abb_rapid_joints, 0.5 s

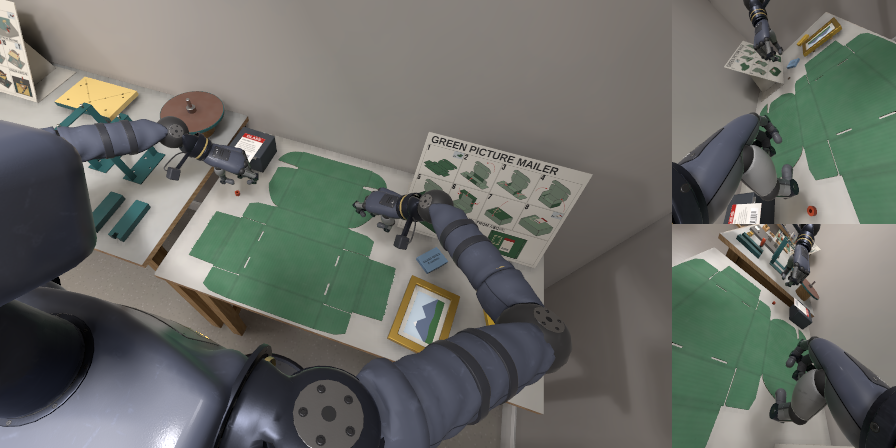R joints 65 50 -86 83 116 -40 -67, 565 -192 138, 12 11 -99, 25 96 14, 21, tips 16 21 106, 17 72 107, 6 44 74, -10 40 66, -21 39 59. L joints 66 50 -89 83 116 -39 -66, 563 185 134, 12 -11 -99, -23 96 -13, 22, tips 17 -21 106, 17 -73 108, 6 -44 74, -10 -40 66, -21 -39 60. Torso joints 810. Base. Camera 81 -221 885, 51 13 -85, 32 -95 4
T_ROB_R: MoveAbsJ [64.8,50.4,-86.2,82.8,115.6,-40.4,-66.6], vmax, fine, tool0;
T_ROB_R: g_MoveTo 21.4;
T_ROB_R: Set_thumb [16.2,21.5,106.3];
T_ROB_R: Set_index [16.7,72.3,107.3];
T_ROB_R: Set_middle [6.3,43.6,74.1];
T_ROB_R: Set_ring [-9.7,40.0,66.1];
T_ROB_R: Set_little [-21.1,39.1,59.3];
T_ROB_L: MoveAbsJ [66.0,49.6,-88.6,82.9,115.8,-39.4,-66.4], vmax, fine, tool0;
T_ROB_L: g_MoveTo 21.7;
T_ROB_L: Set_thumb [16.6,-21.5,106.0];
T_ROB_L: Set_index [16.6,-72.6,107.5];
T_ROB_L: Set_middle [6.1,-43.6,74.1];
T_ROB_L: Set_ring [-9.7,-39.9,66.1];
T_ROB_L: Set_little [-21.5,-38.9,59.6];
Set_torso [809.6];
Set_base [0.0,0.0,0.0];

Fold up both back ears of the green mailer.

T_ROB_R: MoveAbsJ [51.9,40.2,-80.5,61.9,123.3,-42.6,-91.2], vmax, fine, tool0;
T_ROB_R: Set_thumb [16.2,22.0,105.9];
T_ROB_R: Set_index [16.4,72.3,107.3];
T_ROB_R: Set_middle [6.3,43.6,74.7];
T_ROB_R: Set_ring [-9.7,40.6,66.2];
T_ROB_R: Set_little [-20.8,39.1,59.5];
T_ROB_L: MoveAbsJ [53.9,38.7,-83.9,61.9,124.2,-41.4,-90.0], vmax, fine, tool0;
T_ROB_L: g_MoveTo 21.8;
T_ROB_L: Set_thumb [16.5,-21.3,106.0];
T_ROB_L: Set_index [16.4,-72.7,107.6];
T_ROB_L: Set_middle [6.1,-43.7,73.8];
T_ROB_L: Set_ring [-9.8,-40.0,65.8];
T_ROB_L: Set_little [-21.4,-38.9,59.7];
